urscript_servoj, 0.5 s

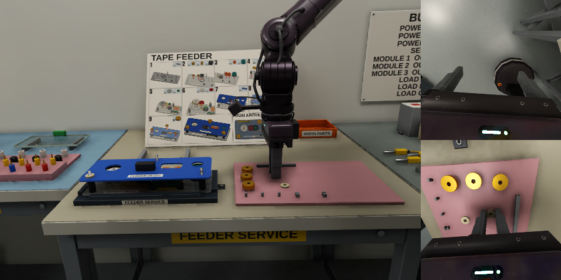R joints 46 64 -97 104 -46 -27 79, 305 -293 20, 0 0 -100, 64 -77 0, 17. L joints 73 58 -94 84 -71 -7 115, 486 355 158, 0 0 -100, 0 -100 0, 110. Torso joints 945. Base. Camera -14 278 307, 63 -71 -31, -76 -65 -4
servoj([0.8096, 1.1237, -1.6999, 1.8081, -0.7963, -0.4753, 1.3873]) # right
rq_move(216) # right
servoj([1.2825, 1.0166, -1.6335, 1.4700, -1.2466, -0.1182, 2.0096]) # left
rq_move(0) # left
set_torso([0.945])
set_base([0.000, 0.000, 0.0000])

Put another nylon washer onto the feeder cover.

servoj([0.8723, 1.1707, -1.6414, 1.9211, -0.9438, -0.4751, 1.4807]) # right
rq_move(254) # right
servoj([1.2824, 1.0165, -1.6336, 1.4691, -1.2463, -0.1178, 2.0088]) # left
set_base([0.000, 0.000, -0.0001])
